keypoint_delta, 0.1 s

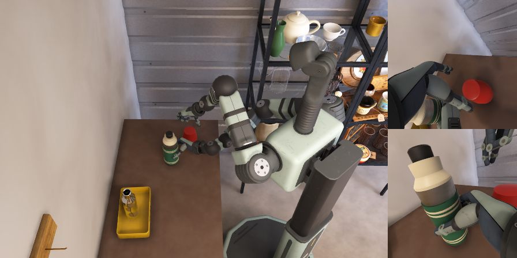R -107 1352 1039, -86 41 -32, -35 -1 94, 67, tips 13 -2 105, 18 80 107, 3 75 106, -10 75 103. L -22 1279 1158, 1 100 0, 89 -1 -46, 81, tips 13 11 103, 20 -89 104, 5 -90 105, -8 -34 56. Base. Camera 1425, 0 76 66, 100 0 0

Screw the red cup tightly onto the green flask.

R499501500496499515506499487t500527501i500494501m499488498r501498500 L503523503502501510493499491t500500501i500500500m500500500r500500500 B500500500
